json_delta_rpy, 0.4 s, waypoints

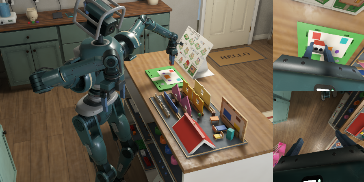R 365 -321 459, 0 0 -100, 0 100 0, 110. L 80 749 109, 0 0 -100, 76 -65 0, 33. Base. Camera 1073 -1164 1213, -48 69 -54, 83 56 -2

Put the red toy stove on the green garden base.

{"right": {"position": {"x": 0.2, "y": -0.1, "z": -0.4}, "rotation": {"roll": -0.1, "pitch": 0.0, "yaw": 0.0}}, "left": {"position": {"x": -10.1, "y": 9.6, "z": -39.3}, "rotation": {"roll": 0.5, "pitch": 0.1, "yaw": 2.6}, "grip": 0.00}, "base": {"forward": 0.5, "left": -0.3, "turn_left": 0.0}}
